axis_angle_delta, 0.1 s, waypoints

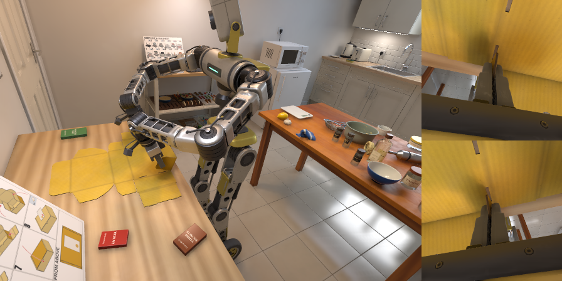R 372 -107 896, -34 -4 -94, 2 -100 4, 2. L 375 113 898, -35 4 -94, -4 -100 -3, 2. Base. Camera 578 804 1466, -44 -73 -53, -88 47 10

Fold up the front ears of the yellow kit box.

right position: -0.7 -0.1 0.6; rotation: -0.09 -0.99 -0.05 10.6; gripper: 0.0
left position: -1.1 0.0 0.5; rotation: 0.10 -0.99 0.07 10.9; gripper: 0.0
base: 0.0 0.0 0.0
